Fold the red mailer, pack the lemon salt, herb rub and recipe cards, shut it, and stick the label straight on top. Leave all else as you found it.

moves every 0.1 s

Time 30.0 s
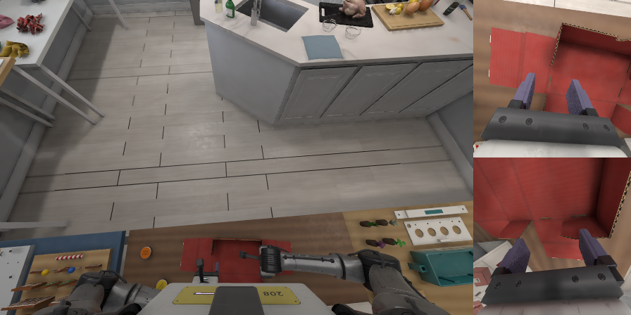C569 R530709206499597477503523597086e610644212 L470706200501589546600500498056e392645199 E500569

L497501446510500500500e509500466
L497502447509500500500e511499467
R500503499 L497506451508500500500e513500470
L500520465506500500500e516504480
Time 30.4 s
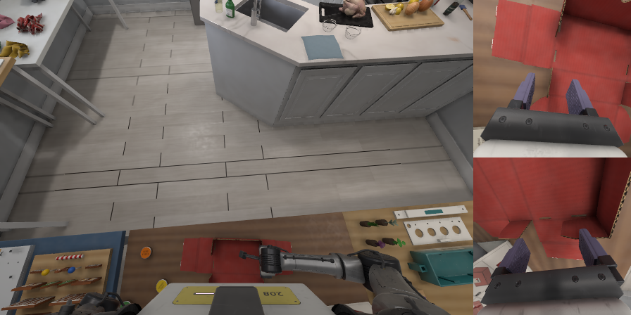C569 R530709205499597477503523597086e610644212 L469708179502582557600500498056e396645186 E500569

L501533480504500500460e518507490
L501534494502500500460
L501526499500500500460
L501514500499500500460
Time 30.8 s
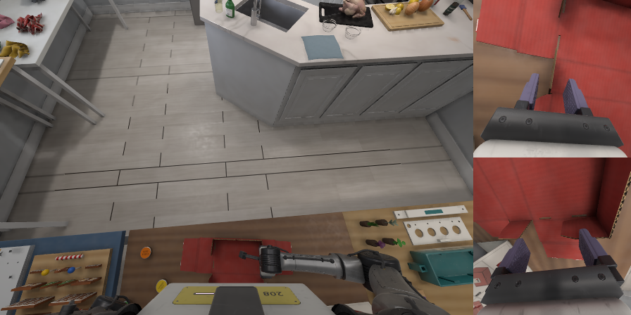C569 R530709205499597477503523597086e610644212 L470720176502580559600500498040e403648183 E500569

L503505500499500500460
L502500500499500500464
hold
hold
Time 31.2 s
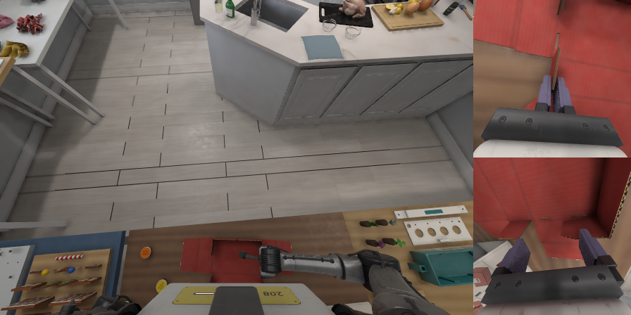C569 R530709205499597477503523597086e610644212 L470720175502581559600500498005e404648182 E500569

hold
hold
L500497503495500500500
L500494505488500500500
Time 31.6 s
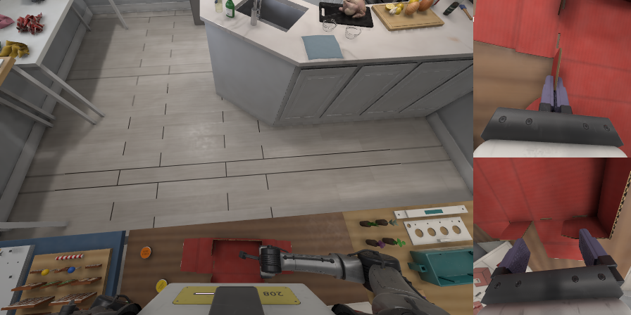C569 R530709205499597477503523597086e610644212 L470719176501584554600500497002e403648183 E500569

L500492510479500501500e482496518
L500490513472500501500e480496525
L500490516467500500500e480496530
L500491519465499500500e484497534
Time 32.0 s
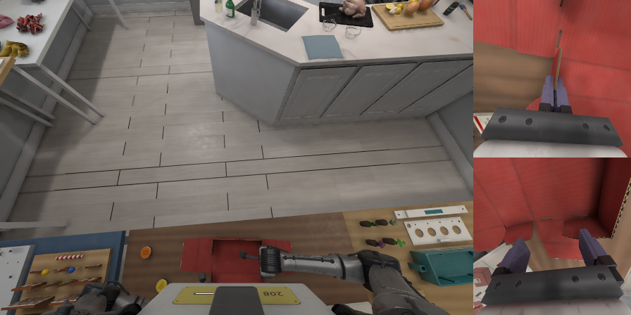C569 R530709205499597477503523597086e610644212 L470715181500599517600500497002e395646192 E500569

L500494520464499501500e489499538
L500496521463500501500e494500540
R501503501 L500499521464500500500e499501539
L500501521466499500500e503501537
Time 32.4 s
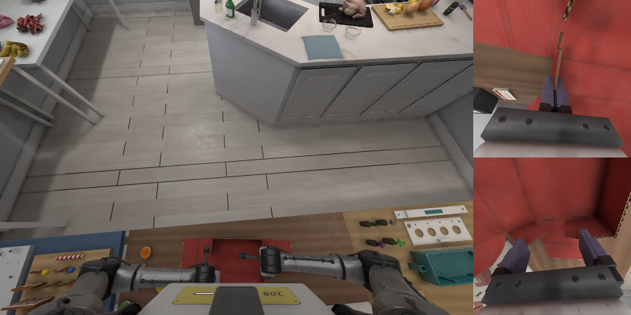C569 R530709205499597477503523597086e610644212 L471713189499594465600500497002e393646208 E500569

L500504519469499501500
L500505518472500501500
R500506500502499500500 L500506514477500501500
R500507500506499500500 L499505510484500501500
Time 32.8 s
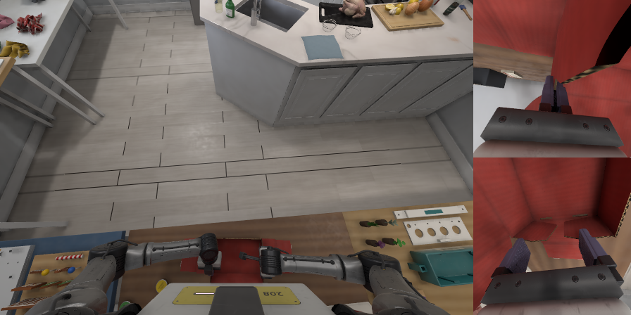C569 R530709205500598480503520598086e610644211 L471714196498574432600500497002e397647219 E500569

R500508499509500500500 L499504506492499500500
R500508500509500500500
R500508500507500500500e499501498
R500506501505500500500 L500502501501500500528
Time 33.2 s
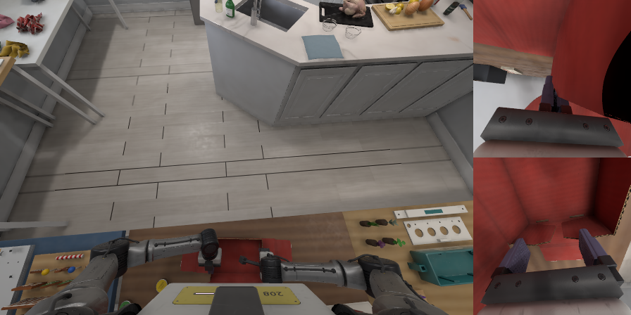C569 R530711205500600493503507600086e610644208 L471714196499570429600500498002e398648221 E500569

R500505502503500500500
hold
hold
hold
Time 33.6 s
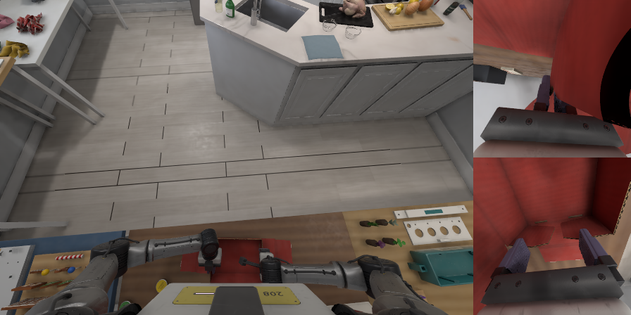C569 R530711205500600495503505600087e609644208 L471715196499571429600499498016e398648220 E500569

hold
L499500501
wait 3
R500504502500500500496
R500504503
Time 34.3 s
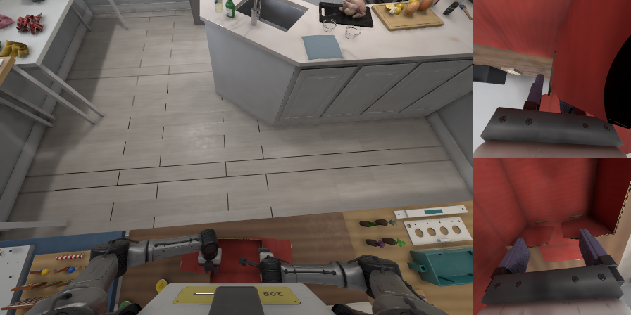C569 R530711205499600495503505600087e609644208 L471715197499571429600499498030e398648220 E500569

R500505504501500499492
R500505505502500499500
R500505505503500500491
R501505504
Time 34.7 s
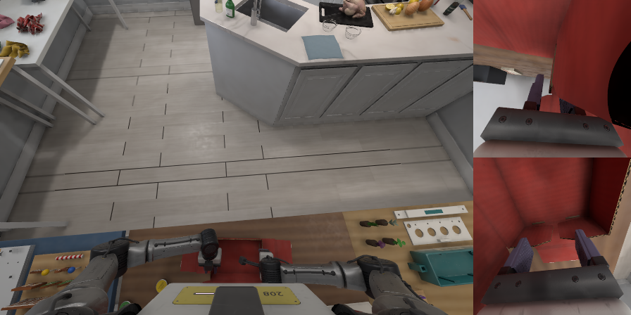C569 R530712206500600499503501600074e609644208 L471715197499571429600500498030e398648220 E500569

R501504503502500500500
hold
hold
hold
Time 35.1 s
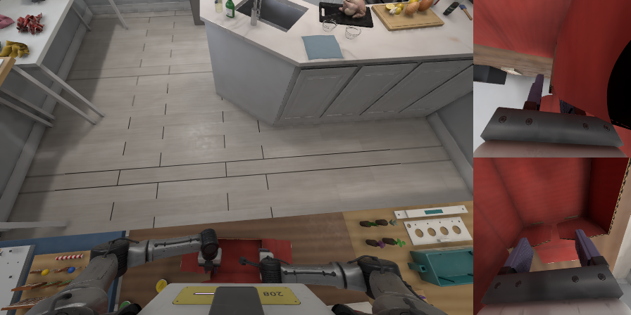C569 R530712206500600500503500600074e609644208 L471715197499571429600500498030e398648220 E500569

L500488503
L497476506501500500500
L486474511506500500500
L472481514511499500470
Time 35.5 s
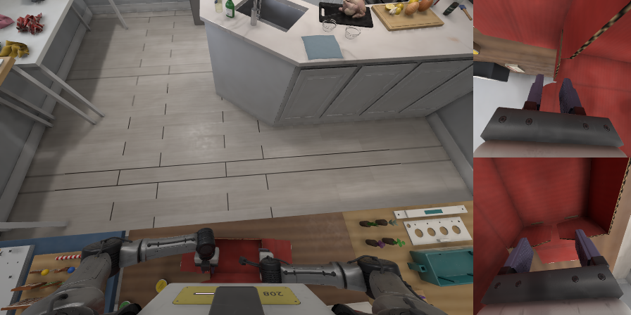C569 R530712206499600500503500600074e609644208 L467706200499575434600499498030e393645221 E500569

L459489517517498500500
L452496518520497500500
L450503516522497499500
L451509513524497499500e461463485
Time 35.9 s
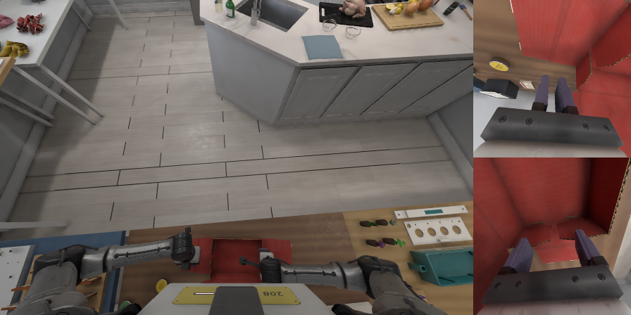C569 R530712206500600500503500600074e609644208 L448706207502591458600498502011e375632218 E500569

L452516510526497499500
L453522506527497499500
L457527503525498499500
L465530502521498499500
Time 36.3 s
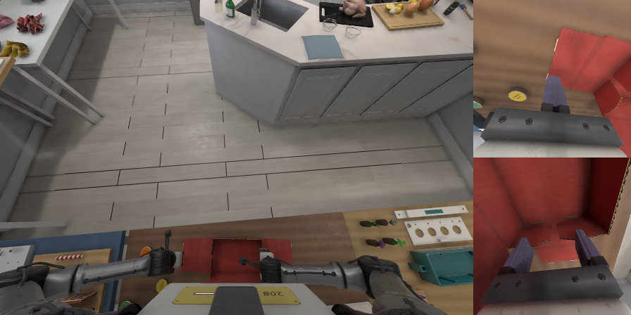C569 R530711206500600500503500600074e609644208 L430715209505600493600496504000e364619209 E500569

L480528503513499500500
L492522501
L500513501
hold
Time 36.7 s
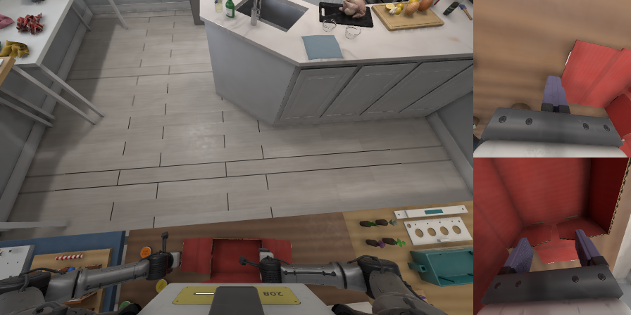C569 R530712206500600500503500600074e609644208 L426723209505600500600495505000e365620205 E500569

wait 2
L499500501
hold
L498500502
hold
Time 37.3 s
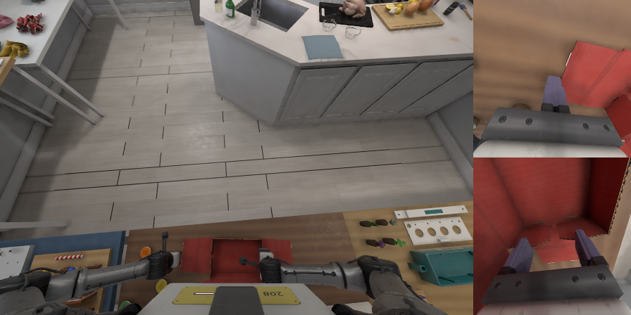C569 R530712206500600500503500600074e609644208 L426723210504600500600496505000e365620205 E500569

hold
hold
L501506500
L502512501
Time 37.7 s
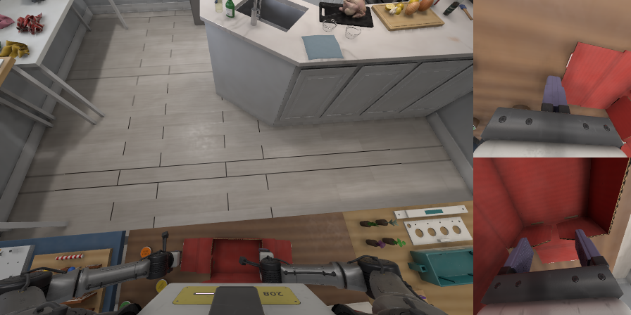C569 R530712206500600500503500600074e609644208 L426724210504600500600496505000e365621205 E500569

L502515501
L502514502
L502510501
L502506501
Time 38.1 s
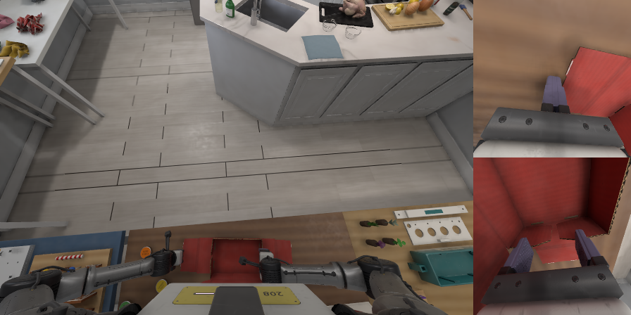C569 R530712206500600500503500600074e609644208 L427729210504600500600496505000e368625205 E500569

L503503500
L504501500
L505500500
L505500500
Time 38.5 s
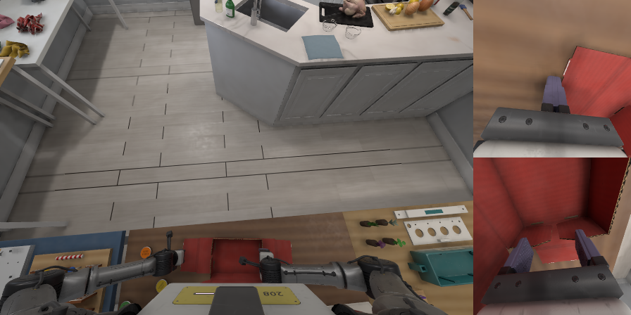C569 R530712206500600500503500600074e609644208 L429730210504600500600496505000e369626205 E500569

L504499500496500499500e501501509
L502499500492500499500
L501498501490501499500
L502498501490503499500
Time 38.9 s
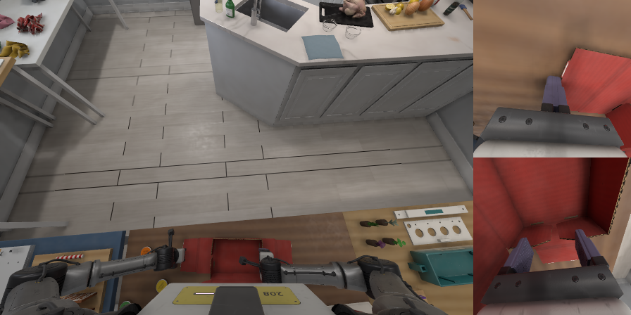C569 R530712206500600500503500600074e609644208 L429729210505599489600496504000e369626209 E500569

L502499501494506495500
L502500502498507491500
L502499501499505486500
L503497501499502482500
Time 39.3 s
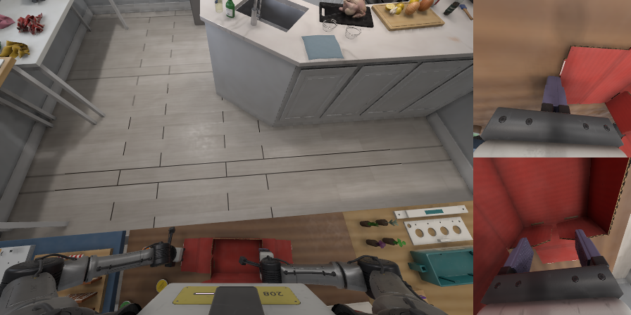C569 R530712206500600500503500600074e609644208 L429729210518597484598481497000e368624213 E500569

L503492500497501479500
L503486500495500479500
L504482501494501482500
L507481501494502485500e497486535
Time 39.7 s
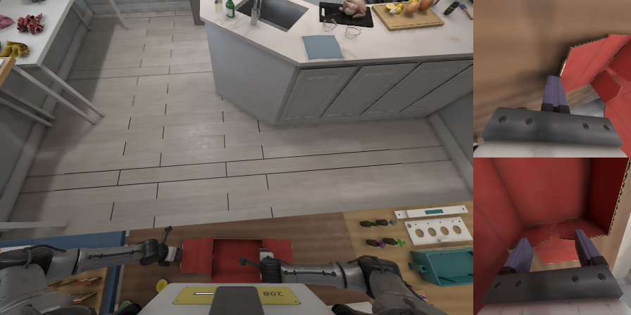C569 R530712206500600500503500600074e609644208 L430723210544587477589455498000e364617220 E500569

L508481500495503486500
L508484500495503488500e505490541
L507488500496502491500e506493532
L507490500497502493500e502496513
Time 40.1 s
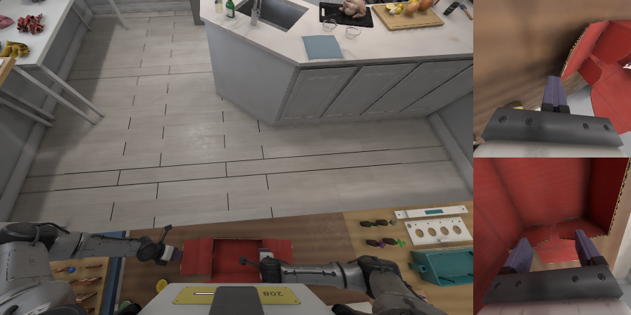C569 R530712206500600500503500600074e609644208 L433717210555578471581442499000e364612235 E500569

L507490500498502493500e496498492
L507489499497502493500e493499482
L508489499497502493500
L512485499496503490500
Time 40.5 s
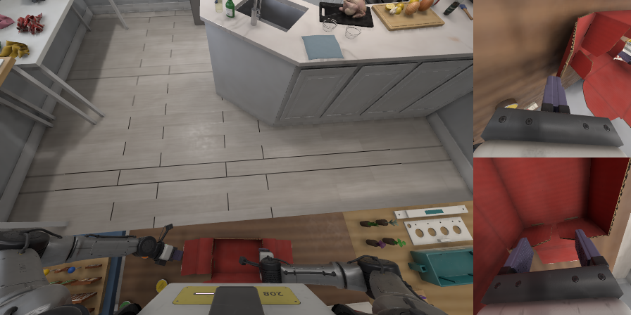C569 R530711206500600500503500600074e609644208 L435712211562572467576435499000e362611230 E500569

L519478499495505485500
L526475499496504487500
L532478499498502497500
L530486499500501506500
